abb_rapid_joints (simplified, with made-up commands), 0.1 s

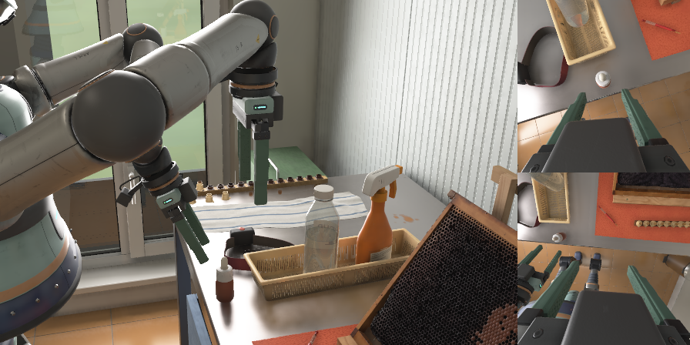R joints 127 37 -105 91 119 -98 52, 437 -184 318, 0 0 -100, 0 -100 0, 80. L joints 111 14 -115 121 70 -65 101, 391 8 114, 42 -9 -90, -21 -98 0, 58. Torso joints 374. Camera 234 -959 660, 25 89 -37, 96 -26 0
T_ROB_R: MoveAbsJ [127.2,37.1,-104.8,90.6,119.3,-98.3,51.8], v10, fine, tool0;
T_ROB_R: g_MoveTo 80.0;
T_ROB_L: MoveAbsJ [110.9,13.7,-115.0,121.1,70.4,-65.3,101.2], v10, fine, tool0;
T_ROB_L: g_MoveTo 58.0;
Set_torso [373.7];

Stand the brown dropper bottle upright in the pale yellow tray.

T_ROB_L: MoveAbsJ [109.9,13.4,-115.6,120.2,69.3,-64.9,101.1], v40, fine, tool0;
